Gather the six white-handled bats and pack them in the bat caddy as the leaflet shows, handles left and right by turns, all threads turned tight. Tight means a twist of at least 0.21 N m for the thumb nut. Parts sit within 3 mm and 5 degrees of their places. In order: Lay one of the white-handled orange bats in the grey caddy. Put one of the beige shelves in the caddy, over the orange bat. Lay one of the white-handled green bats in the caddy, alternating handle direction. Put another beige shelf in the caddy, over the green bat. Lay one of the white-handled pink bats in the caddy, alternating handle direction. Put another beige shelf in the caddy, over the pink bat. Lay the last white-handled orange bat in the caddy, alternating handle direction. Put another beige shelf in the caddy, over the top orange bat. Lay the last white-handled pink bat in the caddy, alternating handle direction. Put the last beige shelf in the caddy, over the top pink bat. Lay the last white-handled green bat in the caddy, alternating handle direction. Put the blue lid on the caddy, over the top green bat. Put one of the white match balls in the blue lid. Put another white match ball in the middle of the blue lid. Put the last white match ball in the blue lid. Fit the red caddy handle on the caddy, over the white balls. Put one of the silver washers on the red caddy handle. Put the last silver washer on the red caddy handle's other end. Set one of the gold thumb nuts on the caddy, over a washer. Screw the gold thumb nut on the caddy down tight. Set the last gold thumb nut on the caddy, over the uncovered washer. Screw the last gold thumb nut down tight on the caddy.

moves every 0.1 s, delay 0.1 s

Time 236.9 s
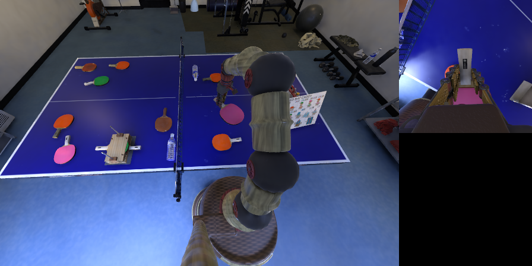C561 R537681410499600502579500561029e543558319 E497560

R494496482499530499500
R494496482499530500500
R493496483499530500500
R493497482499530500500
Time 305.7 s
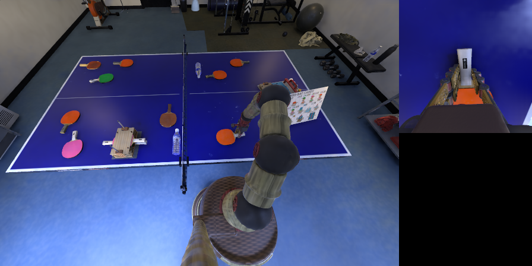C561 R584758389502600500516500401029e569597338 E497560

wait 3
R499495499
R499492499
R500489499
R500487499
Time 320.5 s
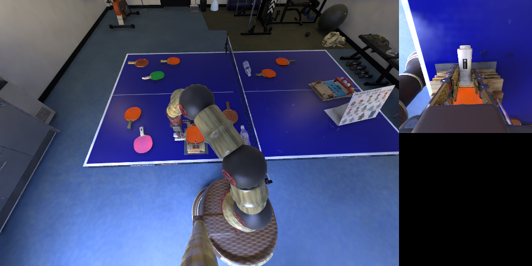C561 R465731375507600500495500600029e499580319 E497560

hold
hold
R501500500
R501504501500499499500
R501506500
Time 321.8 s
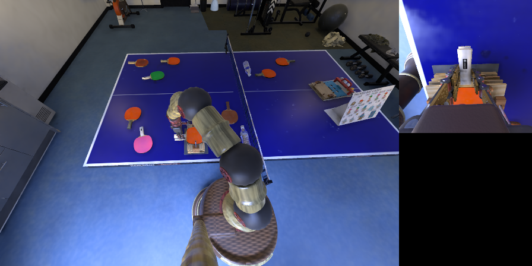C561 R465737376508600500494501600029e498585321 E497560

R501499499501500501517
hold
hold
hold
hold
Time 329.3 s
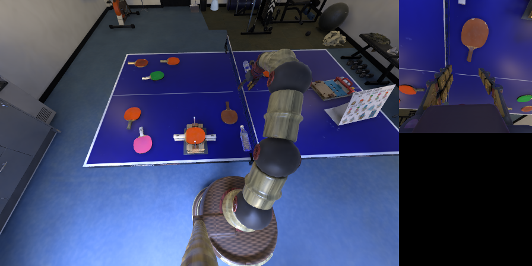C561 R584679446493595530403500477068e567570330 E497560

B461487499
B456485498
B458486498
B468489499
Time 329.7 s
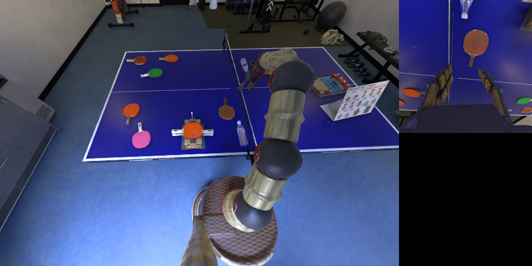C561 R584678445493595530403500477068e566569329 E497560

B483494500
B494494500
B497485500
B494472500
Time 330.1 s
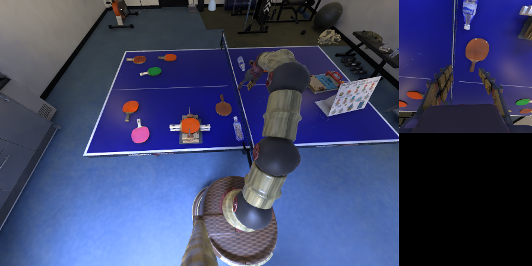C560 R583679449493595530403500477068e566572334 E497560

B490462500
B488455500
B488451500
B488452500
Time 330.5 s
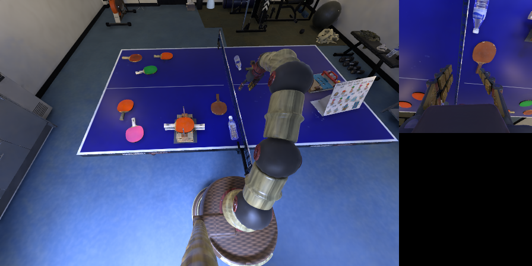C561 R585679446493595530403500477068e568570330 E497560

B489457500
B491465500
B493475500
B496487500
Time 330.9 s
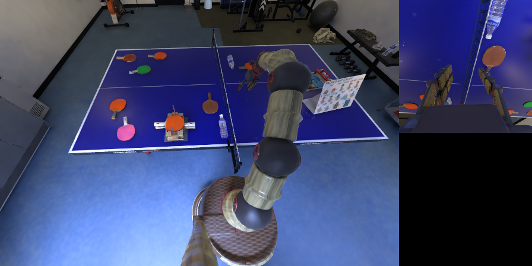C561 R583680447493595530403500477068e564571331 E497560

B499491500
B500484500
B500471500
B500458500
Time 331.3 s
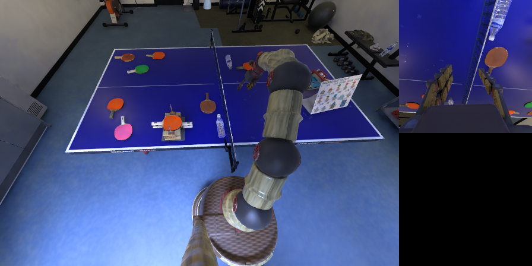C561 R584678447493595530403501477068e568570331 E497560

B500448499
B500443499
B501442500
B501443500
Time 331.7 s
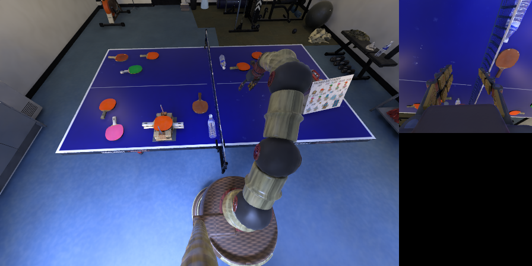C561 R584679446493595530403500477068e567571330 E497560

B500449500
B499458500
B500469499
B500482499
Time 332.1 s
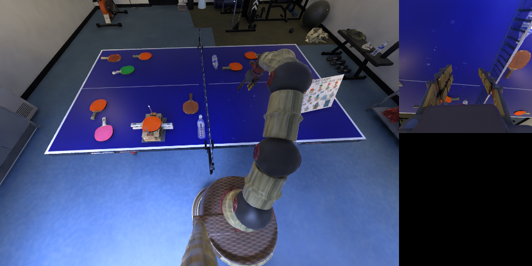C561 R583680446493595530403500477068e564571330 E497560

B500493500
B501494500
B504488500
B505481500
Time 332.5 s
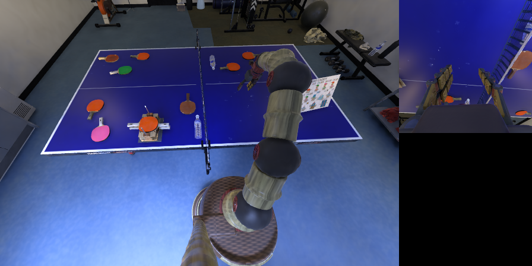C561 R583679446493595530403500477068e566570331 E497560

B507474500
B509468500
B510462500
B511456500
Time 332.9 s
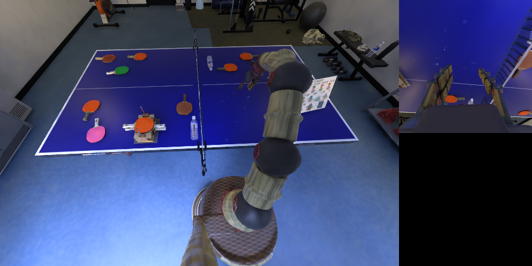C561 R584679447493595530403500477068e567571331 E497560

B513451500
B514446499
B515442499
B516438500
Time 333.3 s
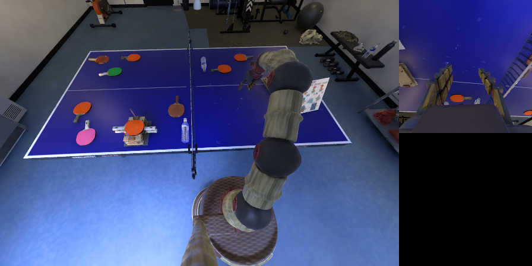C561 R584679447493595530403500477068e567570331 E497560

B516435500
B517432499
B518431499
B518430499
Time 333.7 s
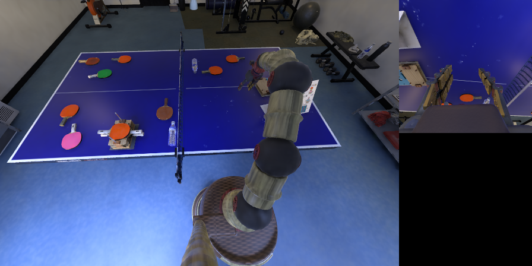C561 R584679446493595530403500477068e567570331 E497560

B518429499
B518429499
B518430500
B518432500
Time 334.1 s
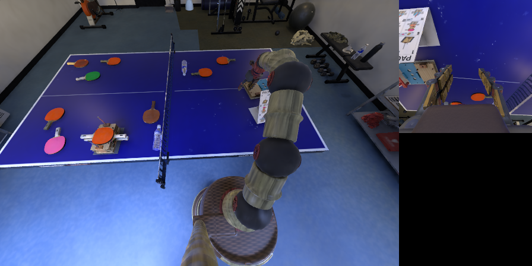C561 R584679446493595530403500477068e566570330 E497560

B517434499
B516437499
B515441500
B514445500
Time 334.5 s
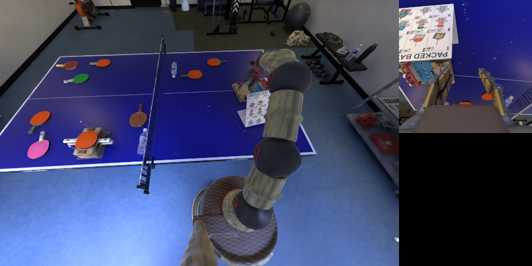C561 R583679446493595530403500477068e566570330 E497560

B513449499
B512454499
B510459500
B509465500
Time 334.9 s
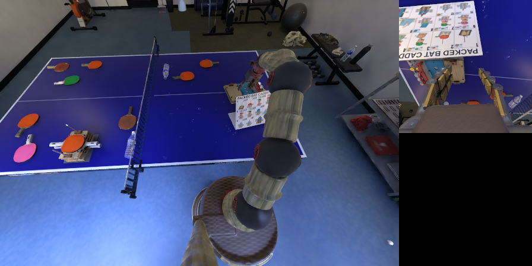C561 R583679446493595530403500477068e565570330 E497560

B507472500
B506478500
B504484500
B502491500
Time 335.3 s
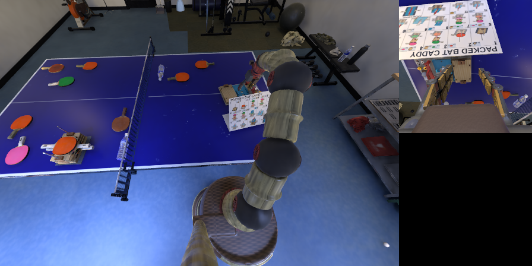C561 R583679446493595530403500477068e565570330 E497560

hold
hold
hold
hold
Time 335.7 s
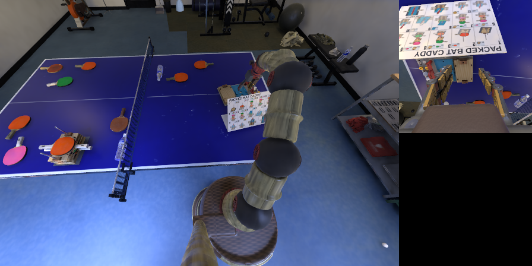C561 R583679446493595530403500477068e566570330 E497560

hold
B502500500
R499498498 B507502501
B514504501
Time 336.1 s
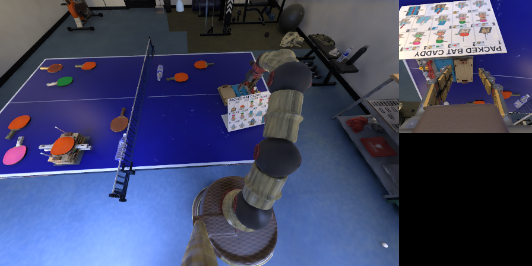C561 R584679447493595530403500477068e566571331 E497560

B521506501
B526508502
B528509502
B527508502
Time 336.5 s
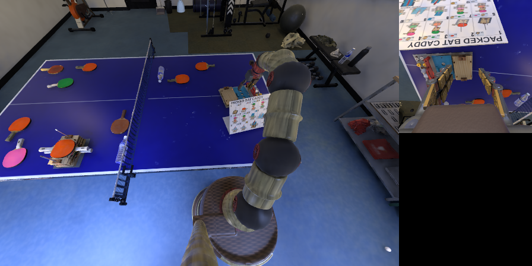C560 R583679447493595530403500477068e566571332 E497560

B523507502
B518505502
B511503501
hold
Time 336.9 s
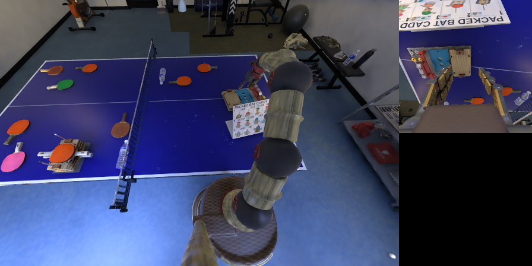C561 R584679445493595530403500477068e567570329 E497560

hold
hold
hold
hold
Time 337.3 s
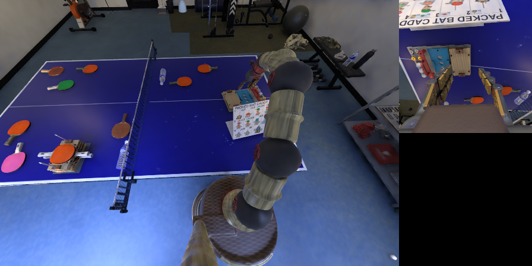C561 R584679446493595530403500477068e566570330 E497560

hold
R499498499
hold
hold
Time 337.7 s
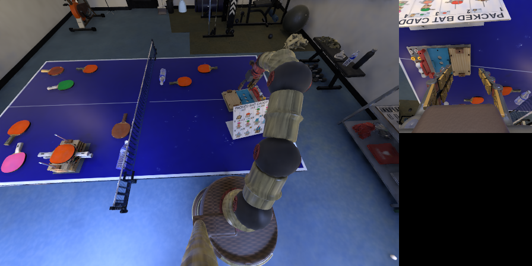C561 R584679446493595530403500477068e566570330 E497560

hold
R500503502
R501509507
R503519513
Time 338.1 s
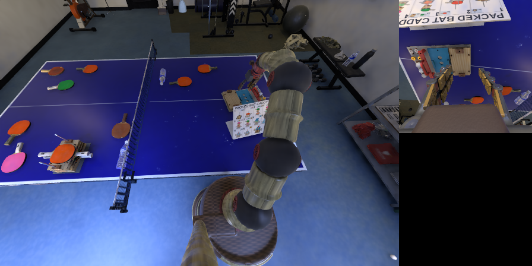C561 R584679447493595530403500477068e566571331 E497560

R505526519
R506535521
R507540521
R506544519
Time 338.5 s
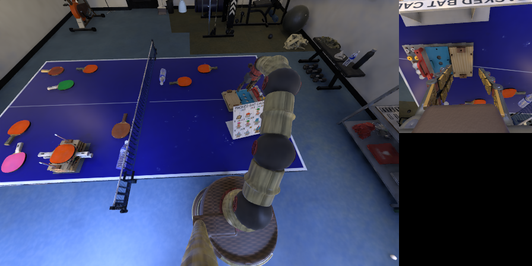C561 R586691455493595529403500477068e568583339 E497560

R504545515
R503547511
R502548508
R501549504
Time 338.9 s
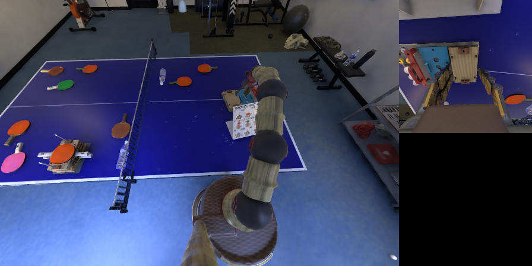C561 R588712462493595529403499477068e571600347 E497560

R500548501
R499543499
R499536499
R499525498
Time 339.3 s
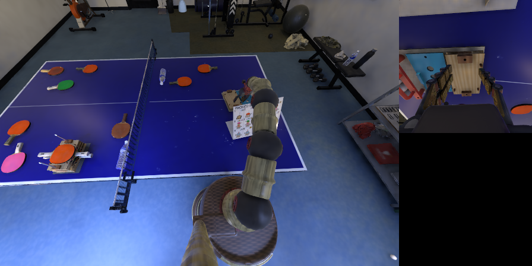C561 R588733463493595529403500477068e572616352 E497560

R499515498
R499506499
R499501498
hold
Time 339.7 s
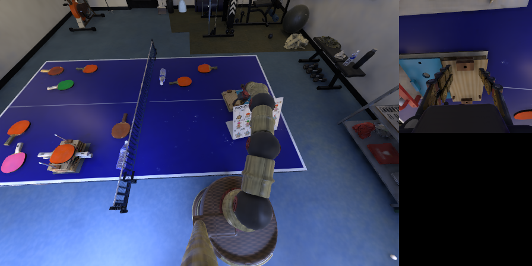C561 R588742463493595530403500477068e572622353 E497560

hold
hold
R499500499
R499502499
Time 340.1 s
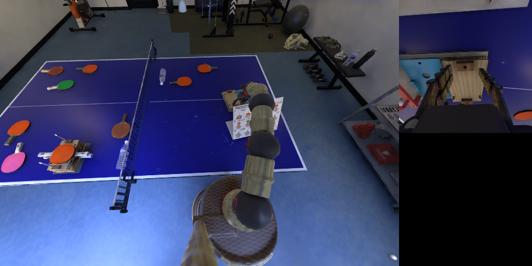C561 R588742463493595530403500477068e572622353 E497560

R499503499500501500500
R500502499
R500503499
R499504498
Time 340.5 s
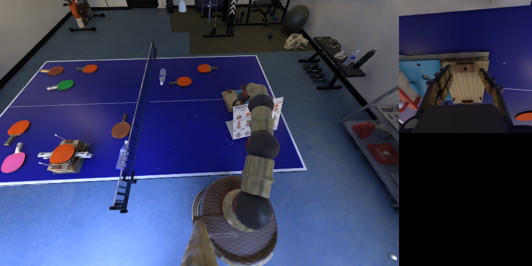C561 R589744463493595530402500478068e572624353 E497560

R499504498
R499503498
R499503499
R499503499
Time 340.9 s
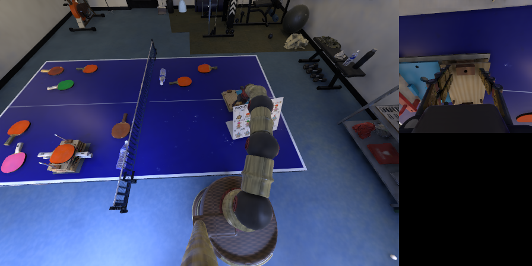C561 R589746463493595530402500478068e572626353 E497560

R499503498
R499502498
hold
hold
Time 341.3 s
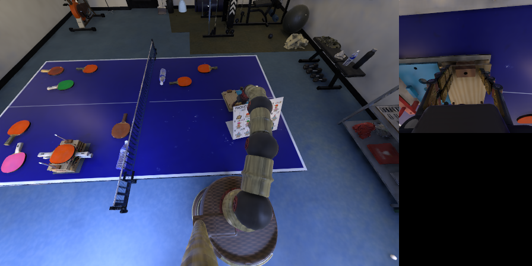C561 R589748463493595530402500478068e572628354 E497560

R499498498500500500460
R499498498500500500460
R499498498501500500460
hold
hold
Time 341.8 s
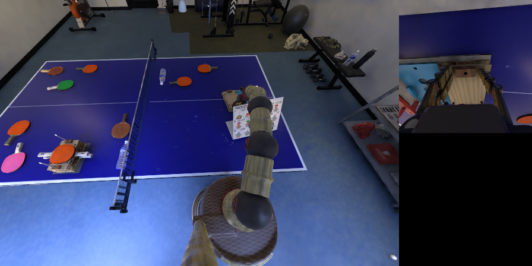C561 R588748463493595531402500478068e572628353 E497560

R499498499500500500460
R499498499500500500460
R499498498500500499460
R499498498500500499490
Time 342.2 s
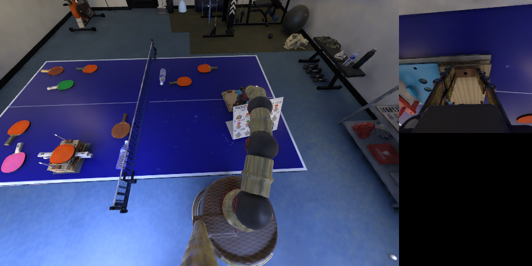C561 R588748464493595531402500478050e572628354 E497560

R499498498500500500490
R499498498500500500490
hold
hold
hold
